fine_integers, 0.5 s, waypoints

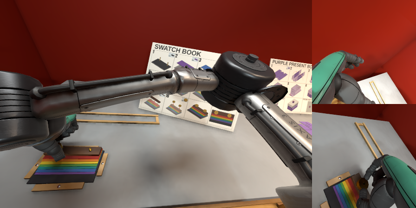R 474 123 27, 0 0 -100, 94 34 1, 9, tips 15 30 107, 18 62 108, 7 45 62, -10 43 56, -22 42 51. L 238 329 386, 80 -49 -36, -48 -87 10, 96, tips 15 12 123, 21 -106 124, 4 -106 125, -13 -107 122, -28 -104 102. Base. Head -20 14. Camera 257 -32 307, 75 -33 -57, -32 -94 13
47388,12308,2681,18062,25683,96,943,1499,2951,10672,1774,6240,10815,665,4546,6232,-975,4301,5571,-2189,4166,5062,23779,32866,38634,22733,-5040,15080,9600,1505,1198,12309,2112,-10566,12424,397,-10620,12530,-1255,-10690,12154,-2813,-10438,10221,0,0,0,-3504,2502

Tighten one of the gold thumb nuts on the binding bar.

47411,12334,2618,18147,25633,70,1698,1448,2296,10772,1666,6803,10828,666,4555,6234,-987,4257,5586,-2144,4140,5080,23823,32877,38607,22736,-5038,15073,9600,1503,1196,12310,2112,-10562,12425,397,-10616,12531,-1257,-10692,12153,-2814,-10436,10223,-7,5,3,-3475,2497
